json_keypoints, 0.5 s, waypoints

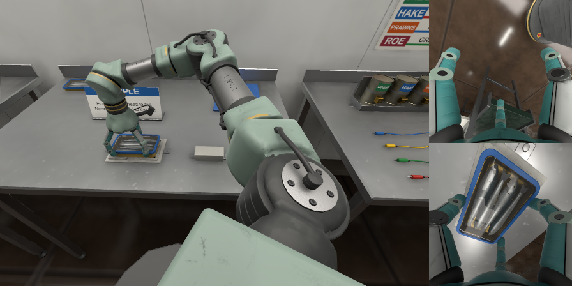R 535 -367 42, -2 1 -100, -44 90 1, 114, tips 0 -71 146, 52 32 147, -53 32 147. L 164 587 232, 0 0 -100, 0 -100 0, 142, tips 0 82 147, 71 -41 147, -71 -41 147. Base. Head -62 44. Camera 64 -72 522, 34 -64 -69, -88 -47 0
{"right": {"points": [536.8, -367.8, 161.7, 564.3, -427.1, 40.8, 505.5, -306.4, 42.8], "thumb": [0.0, -71.4, 146.3], "index": [52.4, 32.3, 147.2], "middle": [-53.5, 32.4, 147.2]}, "left": {"points": [164.5, 587.3, 352.3, 164.3, 506.1, 232.4, 164.3, 668.2, 232.2], "thumb": [0.0, 82.0, 146.6], "index": [71.1, -41.1, 146.5], "middle": [-71.1, -41.1, 146.5]}, "base": [0.0, 0.0, 0.000], "head": [-1.083, 0.767]}

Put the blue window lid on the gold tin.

{"right": {"points": [536.6, -367.7, 157.5, 565.6, -430.0, 36.5, 504.0, -303.4, 38.5], "thumb": [0.0, -74.9, 145.9], "index": [55.6, 34.4, 146.6], "middle": [-56.8, 34.6, 146.7]}, "left": {"points": [164.4, 587.3, 352.3, 164.1, 506.3, 232.3, 164.1, 668.4, 232.3]}, "base": [0.0, 0.1, 0.000], "head": [-1.081, 0.767]}
